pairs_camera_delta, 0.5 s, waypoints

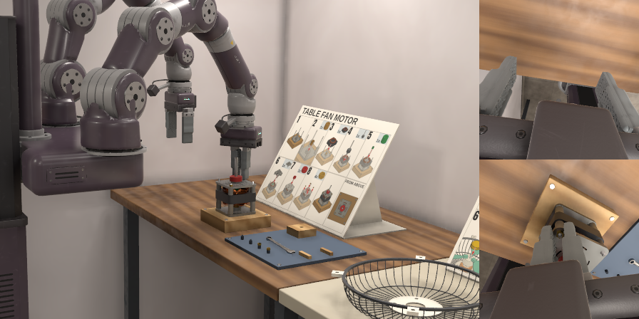R 2 37 1895, -2 98 19, 93 9 -37, 13. L -168 -65 2083, -1 98 18, 49 17 -86, 94. Base. Camera 493, 2 -98 -18

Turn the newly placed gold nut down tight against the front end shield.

R: position x=+0 y=+0 z=+0 rotation rx=+0.0 ry=-5.9 rz=-1.1 grip=-13 | L: position x=+0 y=+0 z=+0 | base forward=+0 left=+0 turn_left=+0.0
